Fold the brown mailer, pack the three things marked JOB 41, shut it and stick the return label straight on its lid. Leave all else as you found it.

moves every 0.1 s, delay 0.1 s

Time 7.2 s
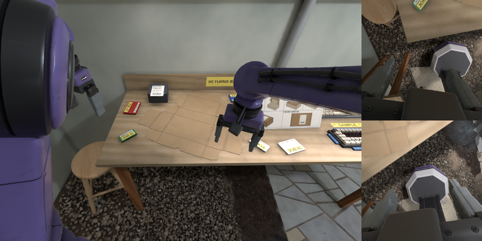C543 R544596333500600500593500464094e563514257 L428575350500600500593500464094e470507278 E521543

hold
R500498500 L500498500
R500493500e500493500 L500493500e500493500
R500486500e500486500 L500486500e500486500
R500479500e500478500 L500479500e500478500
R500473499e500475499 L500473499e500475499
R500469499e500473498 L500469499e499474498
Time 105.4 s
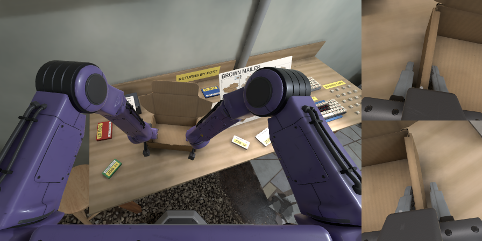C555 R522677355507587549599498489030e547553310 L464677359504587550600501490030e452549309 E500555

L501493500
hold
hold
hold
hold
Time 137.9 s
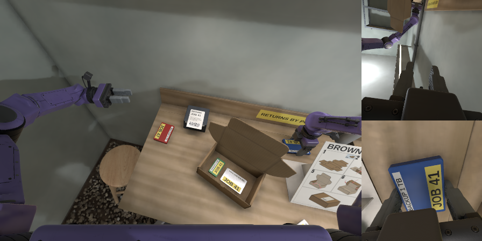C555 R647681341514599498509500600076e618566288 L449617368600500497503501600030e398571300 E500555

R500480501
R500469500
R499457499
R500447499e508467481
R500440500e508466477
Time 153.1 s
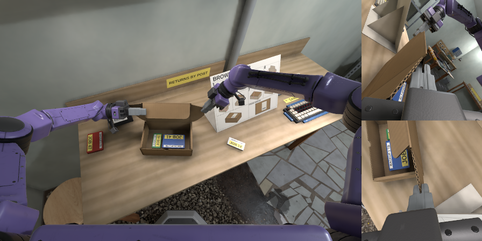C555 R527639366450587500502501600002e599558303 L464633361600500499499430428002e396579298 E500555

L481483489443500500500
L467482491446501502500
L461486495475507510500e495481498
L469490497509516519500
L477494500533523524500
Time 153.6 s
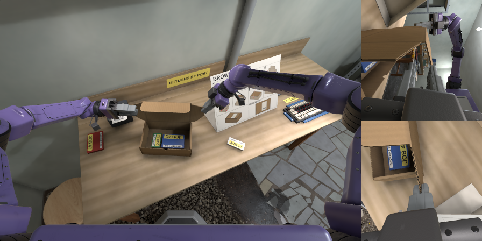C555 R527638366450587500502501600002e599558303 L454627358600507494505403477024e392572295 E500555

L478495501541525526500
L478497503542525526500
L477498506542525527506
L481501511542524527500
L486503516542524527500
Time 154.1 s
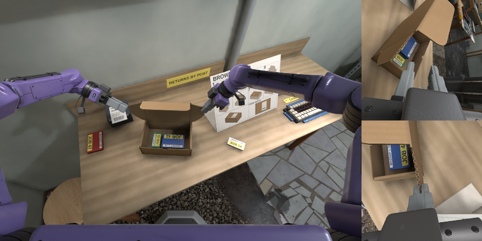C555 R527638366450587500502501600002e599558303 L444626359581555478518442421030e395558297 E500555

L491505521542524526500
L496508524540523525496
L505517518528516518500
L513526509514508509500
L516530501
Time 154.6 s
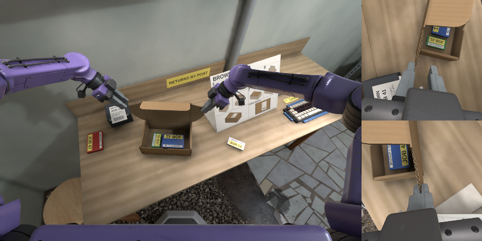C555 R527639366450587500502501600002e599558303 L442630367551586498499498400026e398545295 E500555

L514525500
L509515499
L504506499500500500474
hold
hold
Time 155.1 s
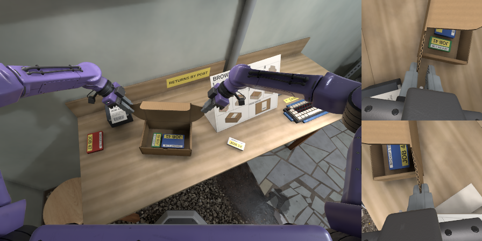C555 R527638366450587500502501600002e599558303 L446638367550587498498499400004e401548298 E500555

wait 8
R501500500
hold
hold
Re497494501
Re491484502
R500500499e483473503 L500500500
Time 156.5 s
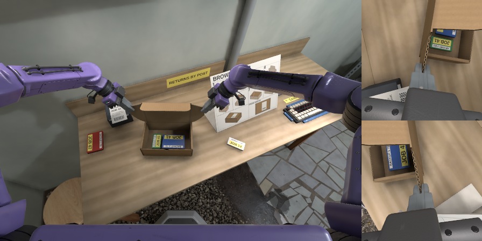C555 R527639366450586500502501600002e599558303 L446639367550587498498499400002e401548298 E500555

Re477470504
Re473470504
Re471472503
Re468474503
R500500500500499498500e466476502
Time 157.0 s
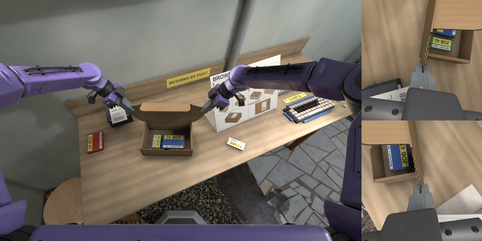C555 R527639366448586500502501600002e590547304 L446639367550587498498499400002e401549298 E500555

Re464478502
Re463481501
Re461483501
Re459486500
Re457488499
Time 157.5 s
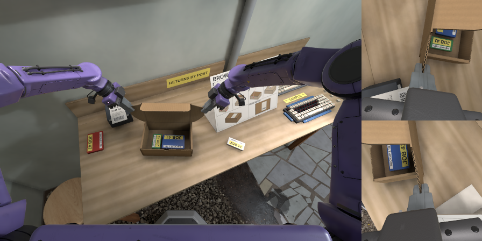C555 R527639366448586500501501600002e576538305 L446639367550587498498499400002e401549298 E500555

Re456492498
R499500498500504498500e460491496 L500500498500496500500
R498500494500514498500 L501500493500486500500
R497500489500524498500e483478486 L502500489500476500500
R496500485499530498500e489476484 L503500485500470500500
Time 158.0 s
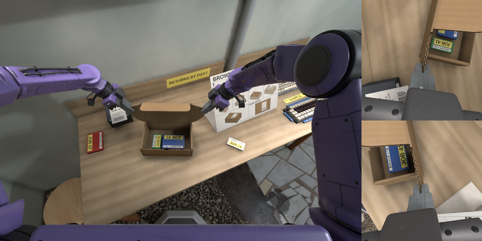C555 R527639365449586505511501599002e560533303 L446639366550587503508499400002e400547297 E500555

R495500484499531499500e491477483 L505500485499469500500
R493500486499531499500 L507500486499469501500
R492501486499531499500 L508500486499470501500
R491501486500531500500 L509500486500470500500
R490501486501530500500 L510500486501471500500
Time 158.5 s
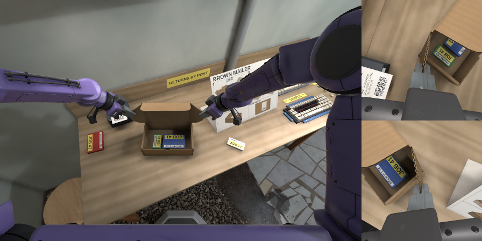C555 R525639359459587528556500583002e557523296 L448639360542587526554500416002e400535290 E500555

R489503486501526500500 L510500488502473500500
R490502487501524500500 L510501490502476500500
R491502488502524501500 L511501491502476499500
R490502490504526502500 L513502491503474499500
R487503490505528503500 L513503489504472498500
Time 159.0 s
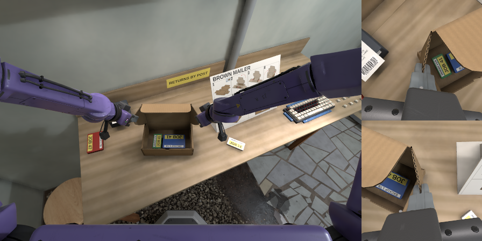C555 R521639354475586545585497553002e580528298 L452639355528585545583502445002e412523290 E500555

R484503490507529503500 L512504488506472497500
R484505490509528503500 L512505488508472497500
R486506490511527504500 L513507488510473496500
R488508489514524505500 L512508488513476495500
R489510488516522505500 L511510487515479495500
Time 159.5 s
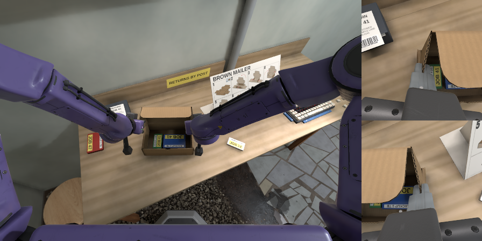C555 R515641349495578563599498511002e574535303 L458641350507577563599502487002e432520293 E500555

R490513487519517505500 L508513487518483495500
R492515487521513504500e450525509 L505515487520488495500
R495517487523508502500e450530507 L503518487522493496500
R498518488524504501500e447534503 L502519488523497497500e544552522
R500519489524500499500e449539500 L501521489524500499500e541561520
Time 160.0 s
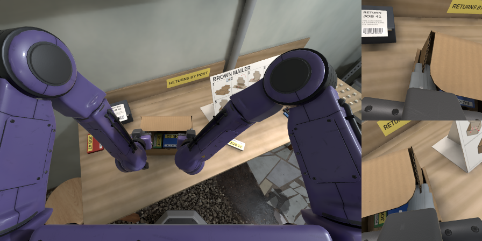C555 R512648343507555584599505489002e554545308 L461647345496554584600496508002e447533303 E500555

R502520490524497497500e454545497 L499521490524503501500e534567516
R501516492519497497500e468539497 L498518491518504501500e522555510
R501509495511498498518 L499510495510503501500
L500504498
hold
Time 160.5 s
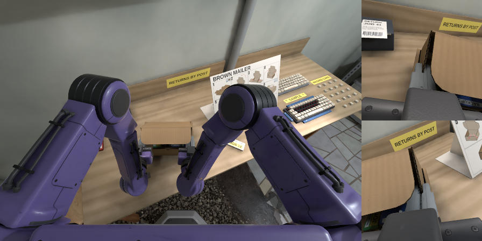C555 R512655340504528596600505494019e536561307 L460654341498528596600496504002e461557309 E500555

hold
hold
R499497492498499499500e504499501
R499494478496496497500e509494503
R510490474491488492500e530484508
R528488482486480487500e556467510
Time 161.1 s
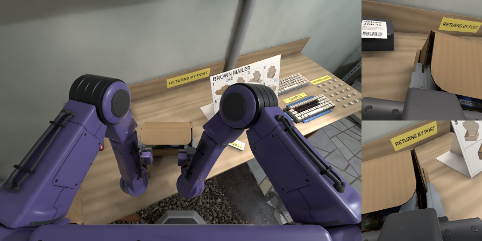C555 R512654337503530595600504495020e537561308 L460654341498528596600496503002e461557309 E500555

R537486496481473484500e569446502
R534485505478470482500e573433488
R523482510476469481500e568429473
R512480511476469481500
R503478511476469481500
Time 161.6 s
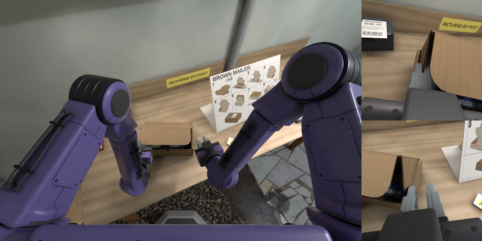C555 R524647334480558579592484535020e563538306 L460654341498528596600495504002e461557309 E500555

R497477511476469481500
R491475510476469481500
R486473510476469481540
R479474508476469481540
R473476507476469481540
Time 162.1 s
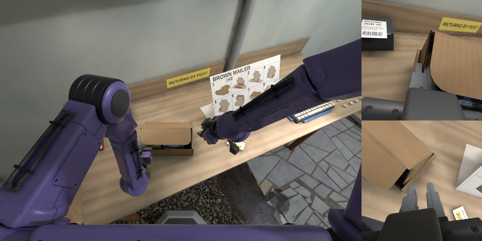C555 R522637339472587539558483580021e564515288 L460654341498528596600496503002e461558309 E500555

R463482504477470482537
R451489501479472483500e458522513
R441497497481475484500e469533524
R436502495484478486500e478543532
R450503496488485490500e485539527
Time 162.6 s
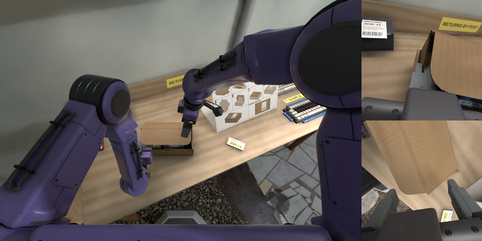C555 R504630340490599497514504599090e542519288 L460654341498528596600496503002e461558309 E500555

R472501498494492495500e493523516
hold
hold
hold
hold
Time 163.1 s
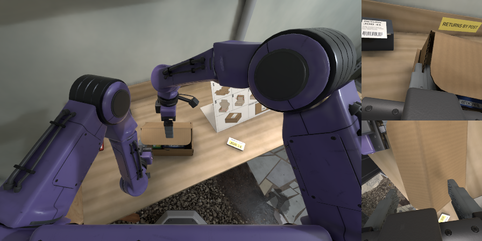C555 R491631339500599486502514599090e538529296 L460654341498528596600496503002e461558309 E500555

hold
hold
R500501501
hold
hold
hold
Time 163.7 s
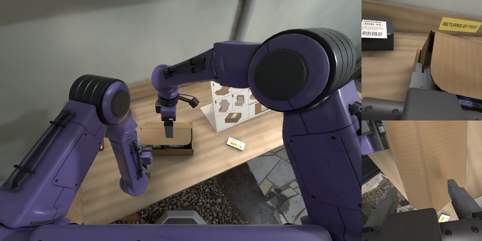C555 R491631339500599486502514599090e538529296 L460654341498528596600496503002e461558309 E500555

R500517502497500500496e504516512
R500532503494500500485e508531522
R500537505493500500500e510539526
R501528506495500500500e510532520 L501501501500500499518
R500515504e507519511
L500500500
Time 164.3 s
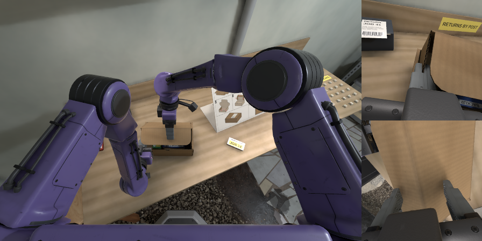C555 R491642341500598479501521598075e541541303 L460654341498528596600496503010e461558309 E500555

R500502500
L499499497
L499495484e497499501
L495491470e494501502
L477490470e477501507
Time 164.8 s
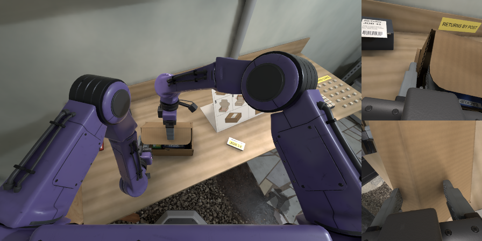C555 R491643341500598479502521598075e542543305 L460654339498528596600495503020e461557309 E500555

R500501499502500500492 L457493480499500503500e472501507
R500507499511500500500e501488495 L445495491496499517500e475493504
R499513498521500499491e498479489 L446495495492499533500e487485499
R500516498528500499500e491475484 L450494498488499544500
R500515497528500500500e483477481 L455494499486499544500
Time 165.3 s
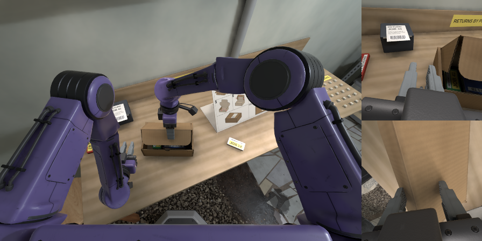C555 R492645341500600490502510600059e542539303 L444651331493532594599513503020e453555311 E500555

R500510498519500501500e493488491 L468496500489499531500
Re510501505
R500502501502500500500e526512516 L496500501
Re531519520 L501500501500499501500
Re534524521
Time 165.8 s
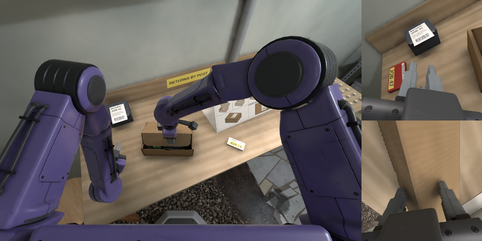C555 R491649340500599517502483599059e542535301 L431649331477538590585552499020e451550310 E500555

R500503501503500500492e525520515 L498499507498501507500
R500507501510500500500e503505503 L493498523494504522500
R500510500516500500500e481492491 L490496540489508537500e502483494
R500513499518500499500e470488486 L492494552487510544500e501482494
R500513497516500499503e472494488 L495494557485512545506e497485495
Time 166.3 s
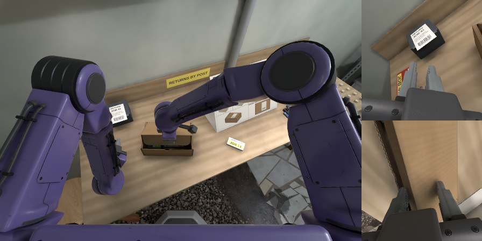C555 R491651340500596527502473596052e547539305 L429648337472537588571570493020e452547308 E500555

R500514496513500500500e478500493 L498495559483514544500e499489496
R500512495505500500500e494507502 L499495550485512537500e504493497
R500510494493500500500e518517514 L500497530490508523500
R501509493483500500514e532524520
R501510490478500500500e534528520
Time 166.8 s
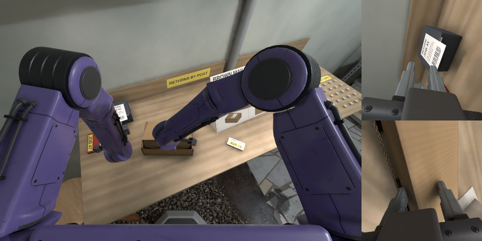C555 R491656338501591541502459591056e542540303 L428646360465537586516593466026e453542307 E500555

R501509489477500501500e527527516
R500510490478500501500e521528513
R500510494480500501500e517527510
R500510496484500500500e511527508
R501510498489500500500
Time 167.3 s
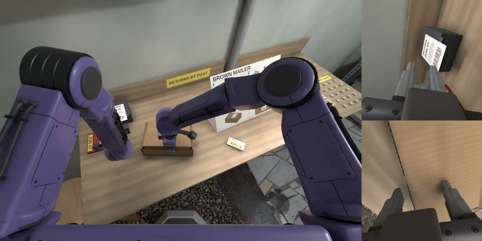C555 R491660335500600507502493600070e554554311 L428646360465538586514593465026e453542306 E500555

R501511499
R500510499
hold
hold
hold
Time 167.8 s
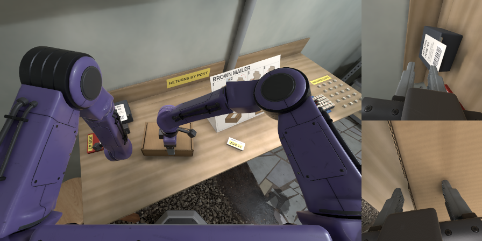C555 R491663335500600501502499600070e554557312 L428646360465538586514593465026e453542307 E500555

R501495501498500500460
R503478503498500500460
R507463509499500500466
R513457518
R519461526e523487498 L501499499
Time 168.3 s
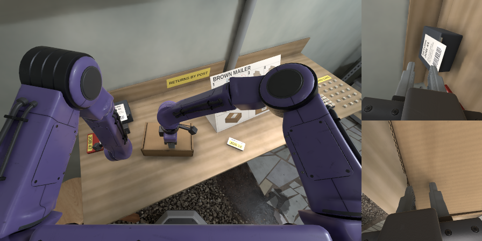C555 R492657335500600500502500600028e556553311 L428646360465538586514593465026e453542306 E500555

R522464531e523491498
R522465533e521493498
R522464532
R518470526
R512481515
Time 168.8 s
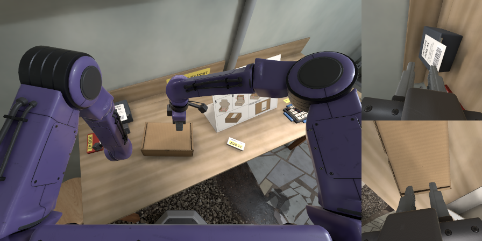C555 R501640348500600500502500600028e566548309 L428646360465538586514593465026e453542306 E500555

hold
R501500501
hold
hold
hold
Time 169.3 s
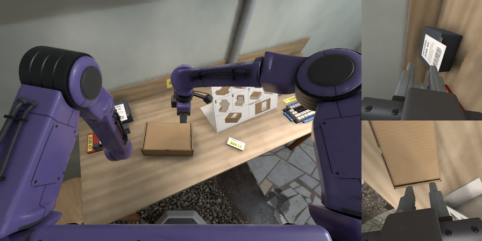C555 R504635353500600500502500600028e568546309 L428646360465538586514593465026e453542306 E500555

hold
R500500499
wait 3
L497517504507500502500e497529511
L495534509513500505500e499558518
R499500500 L492544513515500506500e494574519
R499500501 L491538517513500506500e495565511
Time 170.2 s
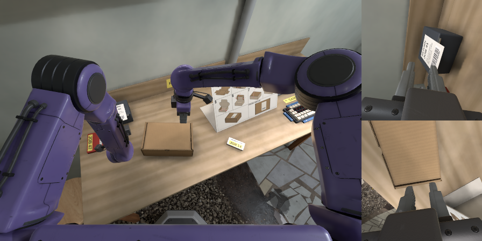C555 R504635353500600501502499600028e567546310 L427651362464531588512595472026e452551310 E500555

L490524520509500504500e492542505
L490511521e490522503
L494502516
L497500508500500500474
L499502501
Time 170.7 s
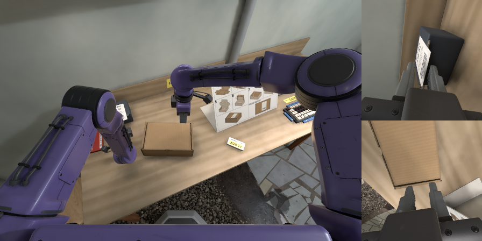C555 R504636353500600500502500600028e567546309 L423662370463517591506599484026e449569313 E500555

hold
hold
hold
hold
L500498500501500500500
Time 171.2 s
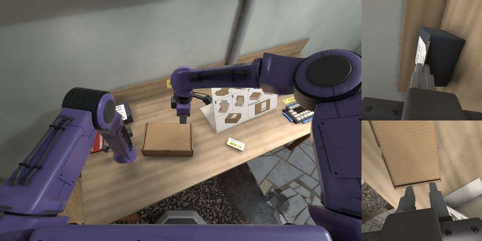C555 R504636352500600500502500600028e567547309 L423663371463517591506598484000e449570313 E500555

L500487499504500502500
L502474496508501503500
L510458488511503504500e518481496
L520450479513506505500e516474495
L535460466510512504500e510479496
